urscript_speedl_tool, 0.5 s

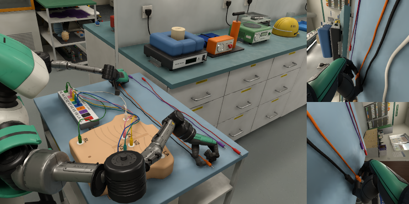R 236 683 657, 28 79 -54, 89 -1 46, 5, tips 17 32 106, 18 62 107, 7 44 74, -10 40 66, -21 39 59. L -165 682 1246, -36 73 58, -84 2 -54, 2, tips 17 -35 106, 18 -60 107, 6 -44 74, -10 -40 66, -21 -39 60. Base. Camera 1523, 3 53 84, 100 -5 0

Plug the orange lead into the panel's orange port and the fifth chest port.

speedl(in_tool([0.000, 0.000, 0.000, 0.00, 0.00, 0.00]), a=5) # right
rq_move(255) # right
set_thumb([0.001, 0.009, -0.005]) # right
set_index([0.003, -0.011, -0.005]) # right
set_middle([0.000, 0.000, -0.002]) # right
set_ring([0.000, 0.000, -0.002]) # right
set_little([0.000, 0.000, 0.000]) # right
speedl(in_tool([0.000, 0.000, 0.000, 0.00, 0.00, 0.00]), a=5) # left
rq_move(255) # left
set_thumb([0.003, -0.028, -0.015]) # left
set_index([0.004, 0.023, -0.013]) # left
set_middle([0.000, 0.001, -0.009]) # left
set_ring([0.000, 0.000, -0.011]) # left
set_little([0.002, -0.002, -0.010]) # left
set_base([0.000, 0.000, 0.000])
